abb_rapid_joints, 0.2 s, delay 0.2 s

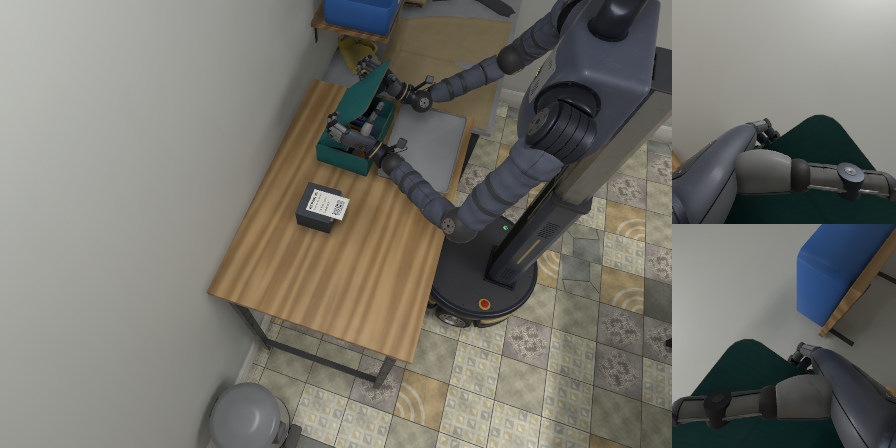R joints 19 19 -51 77 68 49 43, 597 -60 217, 64 72 27, 66 -70 28, 86, tips 102 -18 76, 23 80 105, 5 84 111, -13 79 105, -31 70 92. L joints 17 21 -49 77 65 48 46, 597 83 217, 64 -71 28, -65 -70 -29, 85, tips 102 18 76, 23 -81 105, 5 -84 111, -13 -79 106, -31 -69 91. Torso joints 831. Base. Camera 258 923 1217, 19 -42 -89, -92 -39 -1
T_ROB_R: MoveAbsJ [18.5,18.9,-51.5,76.8,68.0,48.7,42.5], vmax, fine, tool0;
T_ROB_R: g_MoveTo 85.6;
T_ROB_R: Set_thumb [102.2,-18.4,75.7];
T_ROB_R: Set_index [23.4,80.4,104.9];
T_ROB_R: Set_middle [4.8,83.9,111.2];
T_ROB_R: Set_ring [-13.0,78.8,105.4];
T_ROB_R: Set_little [-30.8,69.6,91.7];
T_ROB_L: MoveAbsJ [17.3,20.8,-49.1,77.4,65.4,48.1,46.1], vmax, fine, tool0;
T_ROB_L: g_MoveTo 84.9;
T_ROB_L: Set_thumb [102.5,17.6,76.5];
T_ROB_L: Set_index [23.4,-80.5,105.3];
T_ROB_L: Set_middle [4.6,-84.0,111.1];
T_ROB_L: Set_ring [-13.2,-78.7,106.1];
T_ROB_L: Set_little [-31.3,-69.1,91.3];
Set_torso [830.8];
Set_base [0.0,0.0,0.0];

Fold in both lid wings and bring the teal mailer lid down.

T_ROB_R: MoveAbsJ [19.0,18.1,-53.8,72.4,63.3,55.0,47.3], vmax, fine, tool0;
T_ROB_R: Set_index [23.2,80.3,104.4];
T_ROB_R: Set_middle [4.7,84.4,111.4];
T_ROB_R: Set_ring [-13.0,78.6,105.4];
T_ROB_R: Set_little [-31.8,69.3,91.9];
T_ROB_L: MoveAbsJ [17.8,20.1,-51.3,73.3,61.1,54.0,50.1], vmax, fine, tool0;
T_ROB_L: g_MoveTo 84.7;
T_ROB_L: Set_thumb [102.6,18.7,76.0];
T_ROB_L: Set_index [23.4,-80.4,105.3];
T_ROB_L: Set_middle [4.6,-84.3,110.9];
T_ROB_L: Set_ring [-13.1,-79.2,106.8];
T_ROB_L: Set_little [-31.9,-68.4,91.7];
